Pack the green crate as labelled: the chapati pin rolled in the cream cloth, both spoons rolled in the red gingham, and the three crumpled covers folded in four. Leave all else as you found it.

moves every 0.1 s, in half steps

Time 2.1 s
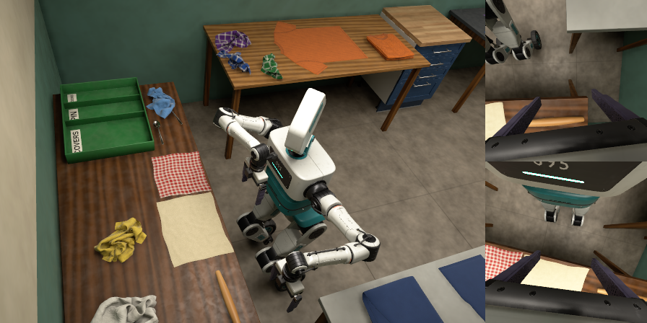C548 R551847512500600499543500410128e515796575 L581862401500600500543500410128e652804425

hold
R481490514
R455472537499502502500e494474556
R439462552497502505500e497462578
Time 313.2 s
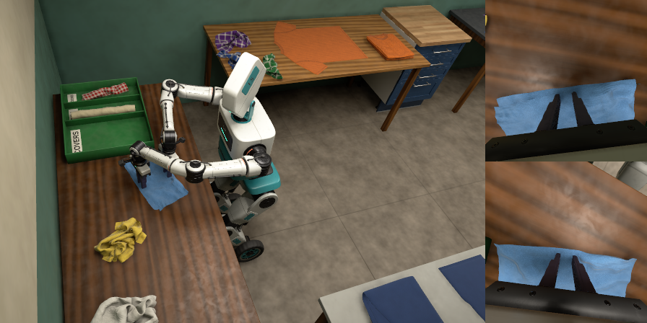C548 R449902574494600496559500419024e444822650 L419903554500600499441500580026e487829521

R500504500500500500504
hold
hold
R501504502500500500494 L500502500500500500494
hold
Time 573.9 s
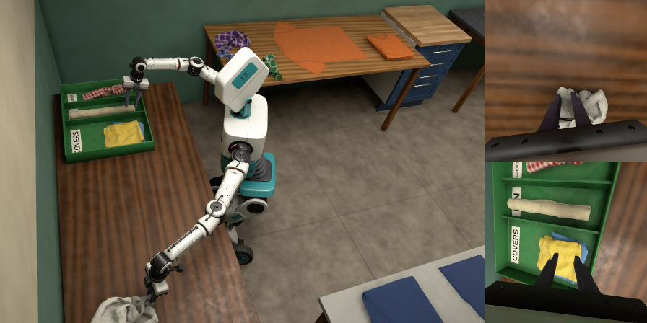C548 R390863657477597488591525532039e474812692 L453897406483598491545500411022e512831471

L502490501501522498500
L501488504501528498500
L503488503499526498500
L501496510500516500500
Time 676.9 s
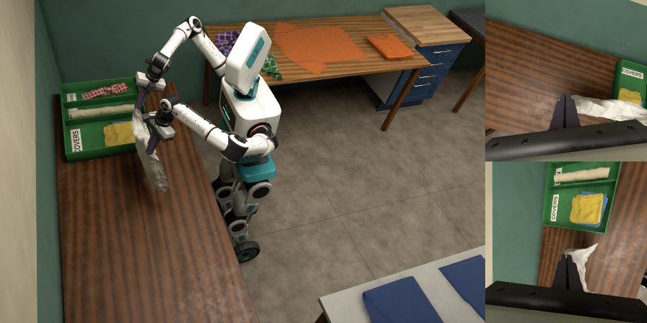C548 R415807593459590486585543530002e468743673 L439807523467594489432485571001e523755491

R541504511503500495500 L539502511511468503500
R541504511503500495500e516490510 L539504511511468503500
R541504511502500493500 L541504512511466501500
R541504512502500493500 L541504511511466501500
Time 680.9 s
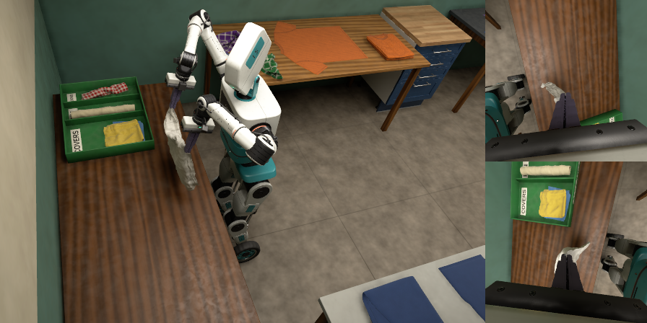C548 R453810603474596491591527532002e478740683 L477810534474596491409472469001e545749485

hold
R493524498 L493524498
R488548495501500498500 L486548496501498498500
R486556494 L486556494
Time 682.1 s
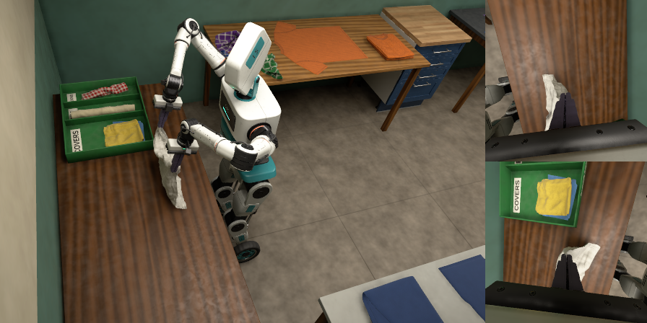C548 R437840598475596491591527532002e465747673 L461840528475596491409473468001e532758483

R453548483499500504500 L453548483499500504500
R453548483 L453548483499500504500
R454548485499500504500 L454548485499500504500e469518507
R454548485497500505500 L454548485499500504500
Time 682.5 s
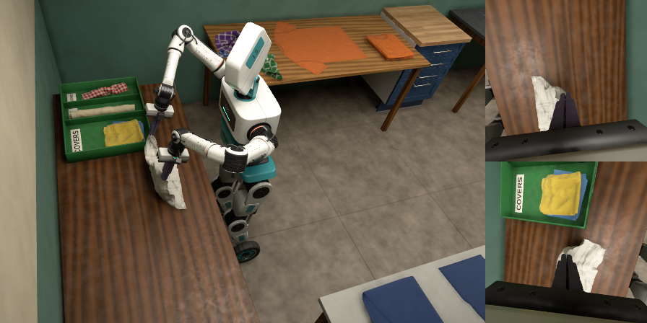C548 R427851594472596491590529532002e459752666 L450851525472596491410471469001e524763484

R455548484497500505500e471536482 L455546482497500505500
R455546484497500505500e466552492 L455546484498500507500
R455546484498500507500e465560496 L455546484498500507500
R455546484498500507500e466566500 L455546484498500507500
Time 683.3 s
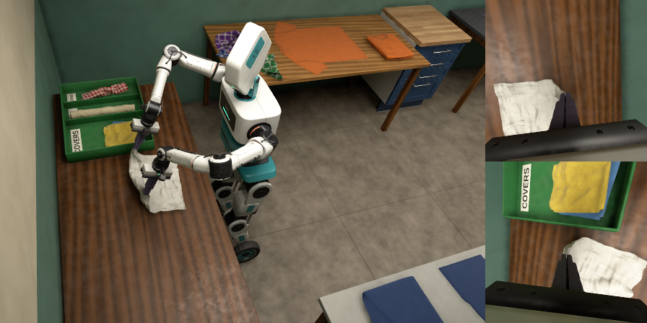C548 R406872587464592488587538530002e446778663 L430872518464592488413462469001e512778487

R455544484499498509500e488552487 L455546484497500509500
R457544484497498509500e490552486 L455544484499500509500
R458544486496500507500 L456542486498500507500
R462536486497500505500 L463536488497500505500
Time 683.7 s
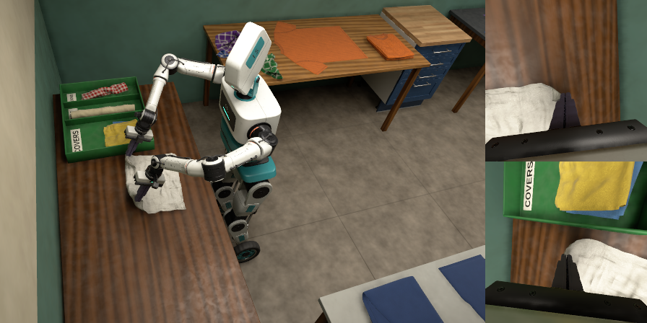C548 R397882584459590486585543530002e443789659 L420882514459590486415457471001e506785490

R472526490 L472528490499500504500
R476522491499500502500 L476522491499500504500
R476524491 L474522491
R474524491499500502500 L472522492499500502500
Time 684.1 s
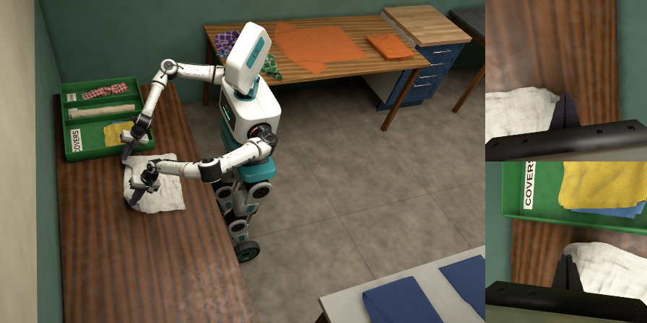C548 R391888582458590486584545530002e443794655 L415888512457589485416455471001e503791492

R474524491499500504500 L474522491499500504500e493534504
R476522491 L476524491e493538504
R477520492499500502500 L478522490
R484512495 L486512496
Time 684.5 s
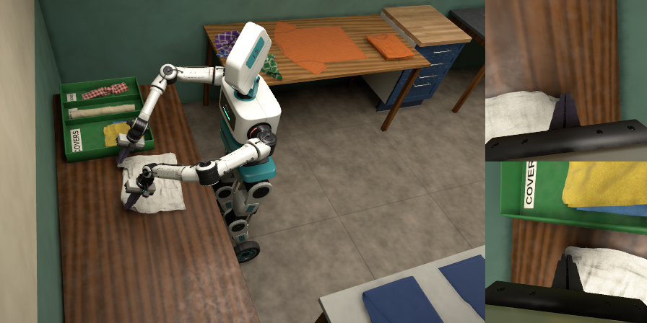C548 R386893580456589485584546529002e443799651 L409892510456589485416454471001e501797494

L496504499
L500500500499500502500
hold
hold
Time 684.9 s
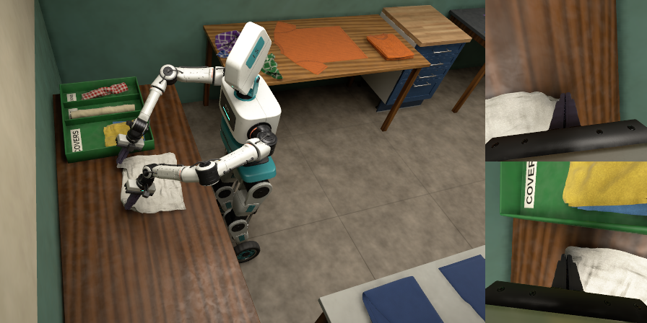C548 R385893580456588485583547529002e443800651 L409893510455588485417453471001e501798494

hold
hold
hold
R500502500
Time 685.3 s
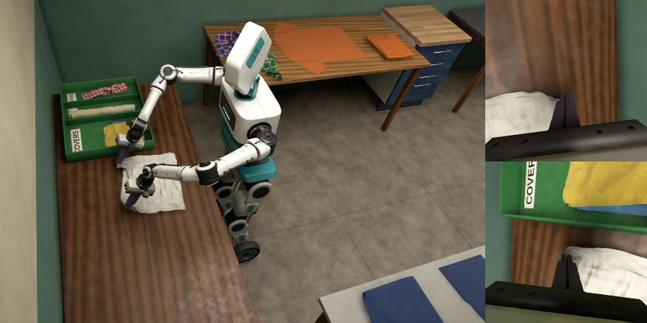C548 R385893580456588485583547529002e443800651 L409893510455588485417453471001e501798494

hold
hold
hold
R494506500501500498500 L497506490503500497500
R487512498502500493500 L494514479504500493500
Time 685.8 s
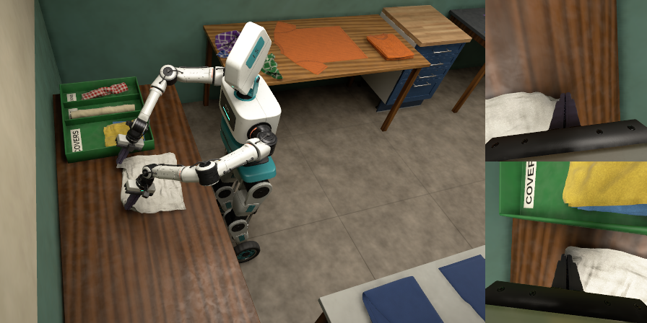C548 R385893580457589485584546530002e443800650 L409893509456589485416454471001e501799494

R483516499503500491500 L492518473503500491500
R483516499504500493510 L490516476501500491511
R487516498503500491500 L492514481503500491500
R491514499503500489518 L494514487503500489519
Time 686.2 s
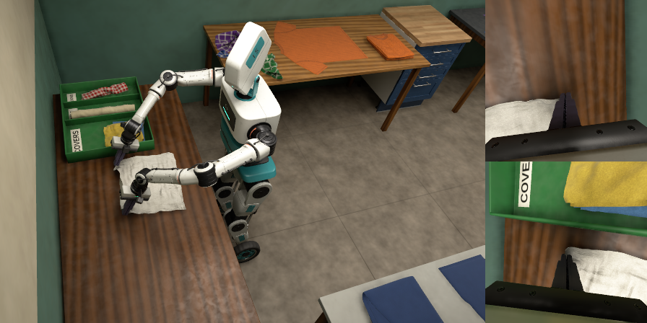C548 R381897579463592488587539531002e444805645 L407897504463592488413461470011e499803497

R489510499502500493500 L493512490501500491500
R485506498501500496510 L490508488501498496500
R479504500500500500500 L487502483
R475502499 L483502478499500502500
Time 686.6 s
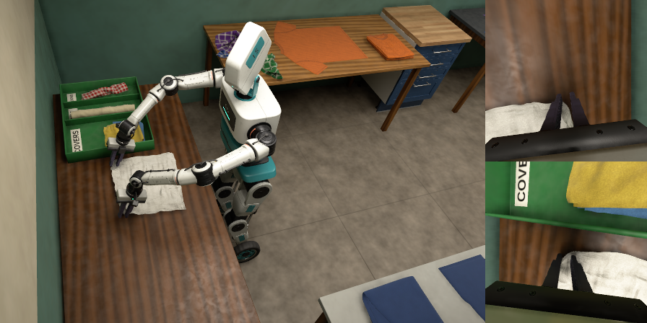C548 R378899579467594489588535531022e445809641 L405898501467594489412465469020e496807501

R477498499499500504500 L482498481498500507500
R480494498498500507500 L483494484498500507500
R482492497499500509500 L487492483498500507500
R482488497498500507504 L488488487498500507506
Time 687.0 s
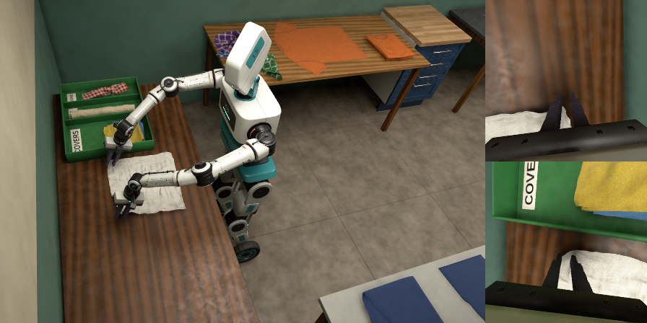C548 R373898579463592488587539531022e446809639 L401898498463592487413461470020e496808501

R487464498497500505500 L491464490497500505500
R498436501499500502506 L498438499499500502508
R530432510502500493500 L529430512502500493500e516442470
R563440521505500484503 L562440525505500484511
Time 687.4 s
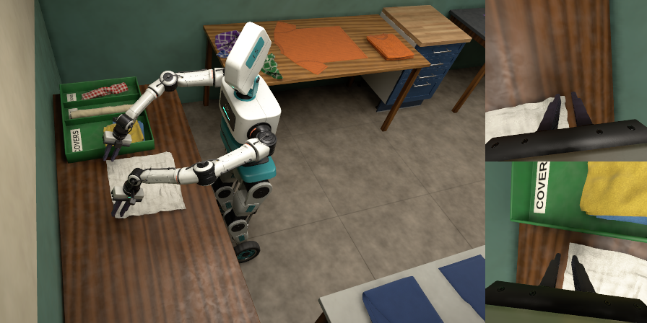C548 R374887579463592487587539531028e444802644 L403886497463592487413460470028e499800497

R575444525508500479500e497442537 L576444529508500479500
R577442525508500477500 L576442531509500476500
R579444526509500474500 L576444529509500474500
R579444526509500474505 L576446531509500474505
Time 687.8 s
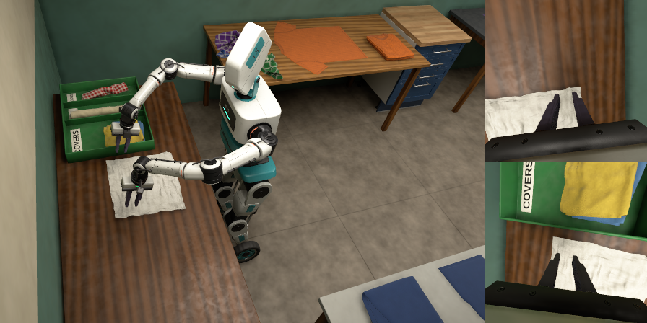C548 R391874585478597493592523533031e443790653 L419874504478597492408477468031e504789491

R578442524509500476500 L577444533509500476500e523462485
R574446523508500477500 L573446528508500477500e520464490
R546468515 L545466518506500486500e509480495
R514492506502500493500
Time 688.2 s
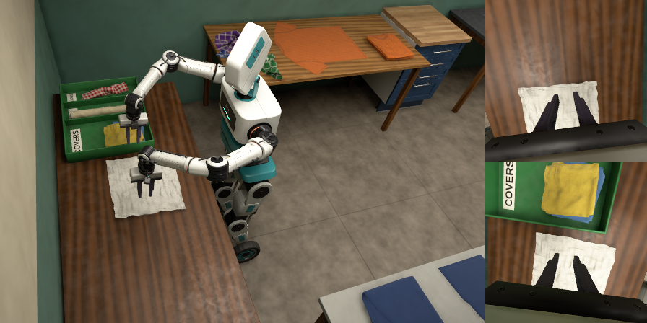C548 R406863590492600497594509533036e444784658 L433863509492600497406491467036e509782488

L502502501
L500502500499500498500
hold
hold
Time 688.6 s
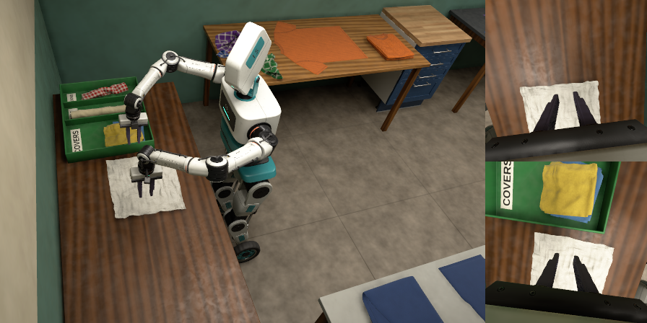C548 R406863590493600498594507533036e444784657 L433863509493600498406492467036e508782488

L500502500
R501500498
R507502496499498496500
R516506491496496493500
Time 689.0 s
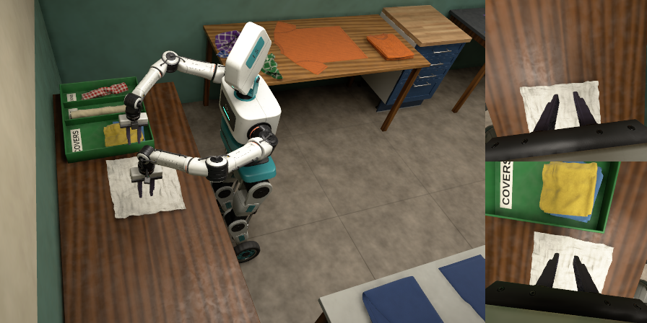C548 R406863589495600497594506534036e444784657 L433863509493600498406493467036e508782488

R523508485493492492500
R528510481490490488500e499506504
R535510479487488483500e499506504
R542510473484484482500e498514507
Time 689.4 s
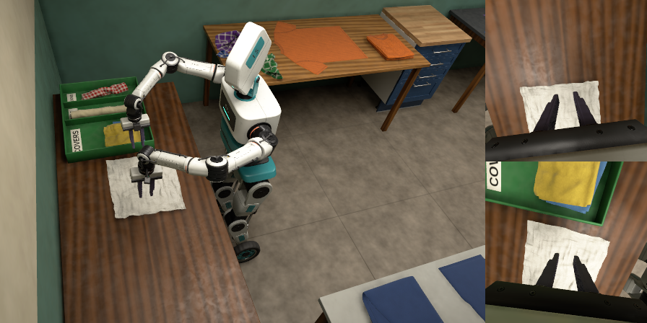C548 R413865585504599490591500541036e444786658 L433863509493600498406493467036e508783488

R548508466481482479500e497518505
R553506463477482478500e498516507
R556500458472482477500e499516511
R559492455468480476500e497524509
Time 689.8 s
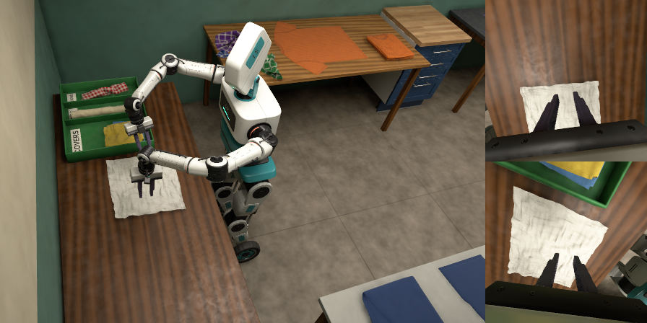C548 R424867577523594475584494554036e443790659 L433863509493600498406493467036e508783488

R560484448463480476500e499524511
R559478446459482477500e500524515
R555468446455484476500e500528515
R548458446449488478500e498534515
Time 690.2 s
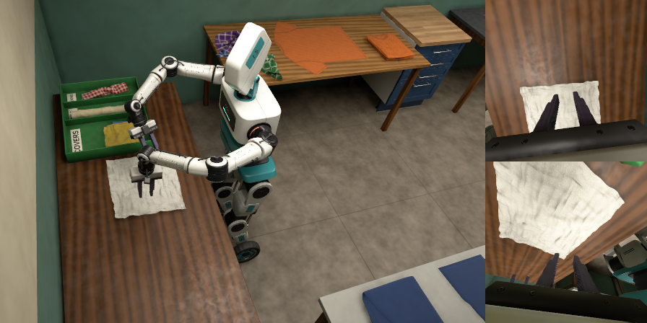C548 R437861565544577453574499567036e443795661 L433863509493600498406492467036e509783488

R537450445446492481500e501534516 Le500498500
R525440446445496483500e503532518
R513434448441502485500e503534518
R496428453440508487500e503534516 L500500500
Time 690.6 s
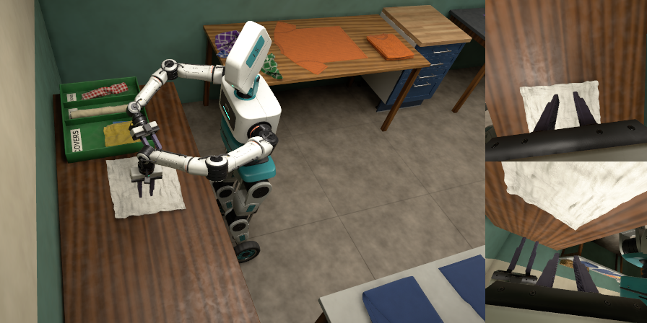C548 R443848553554544428573518566036e444802665 L433863509493600498406492467036e508782488

R478426463443514490500e506538521
R462424470443522492500e506536519
R445430479444530494500e506534519
R426440489449536497500e508534520
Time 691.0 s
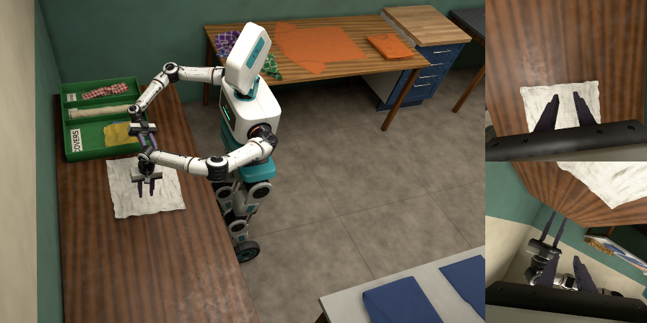C548 R435832546542506409583538541036e445810669 L434863509493600498406493467036e509783488

R408450501455542497500e510536520
R403466505466548504500e510532520
R416488492484548524500e507514515
R435508480503544539500e500494506
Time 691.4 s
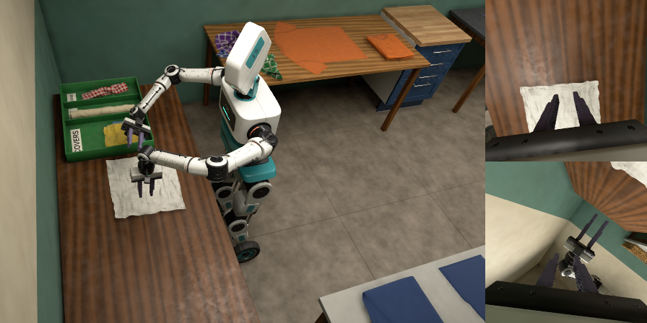C548 R415825546510484402587550501036e447815673 L433863510493600498406492467036e508782488

R446520481513540544500e500492506
R452530485522536544500e500490506
R458540492527532542500e500490506
R468550497534526542500e500490506
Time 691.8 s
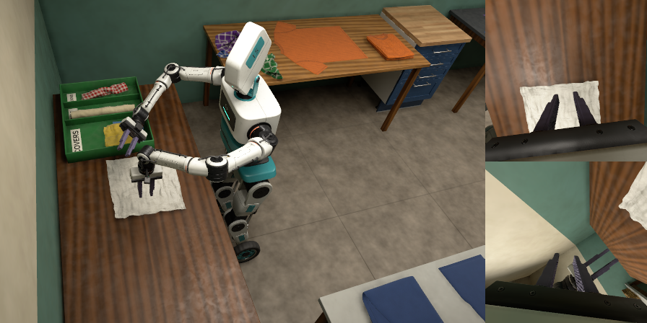C548 R405831542486498401564576489036e446813674 L433863509493600498406492467036e508782488

R478558505539520540500e500488506
R485562511545514537500e497482503
R485566519549510531500
R480566531553512522500
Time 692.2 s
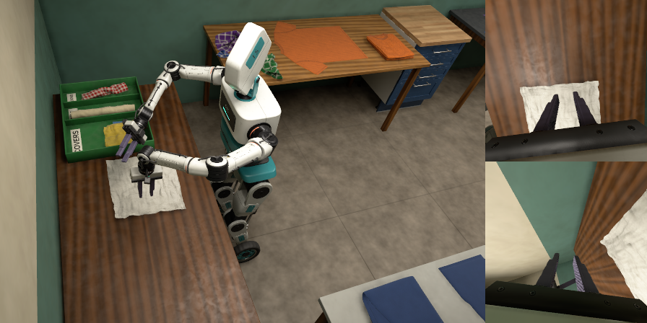C548 R401845545471525407540591512036e446810675 L433863509493600498406493467036e509783488

R476558545553514517500
R477552555553514515500e499476502
R475544562551514516500
R478540572548516513500
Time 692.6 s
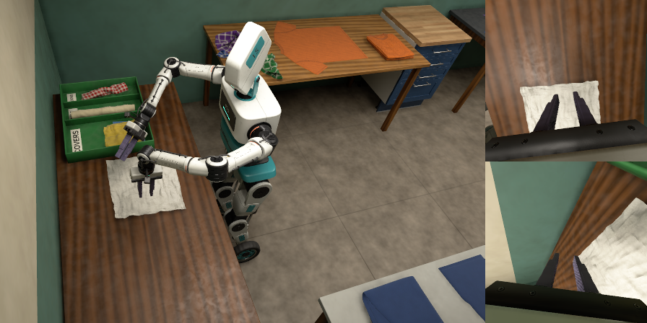C548 R395856556457553427532584543036e446804675 L433863509493600498406492467036e508782488

R473548598542530493500
R474562627530548468500
R486562617525552459500
R497546580526542463500
